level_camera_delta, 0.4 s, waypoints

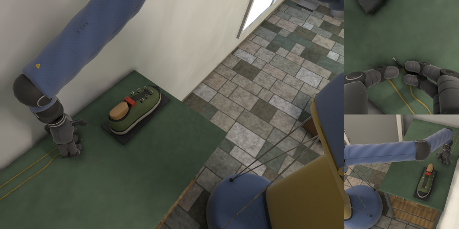R -342 790 354, 0 100 -1, 21 -1 -98, 11, tips 0 -18 158, 15 16 160, -15 16 159. Base. Camera 792, 4 84 54, 100 -5 0

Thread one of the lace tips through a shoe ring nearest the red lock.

R502504500500501500491t500505500i500495500m500496501 B500501499
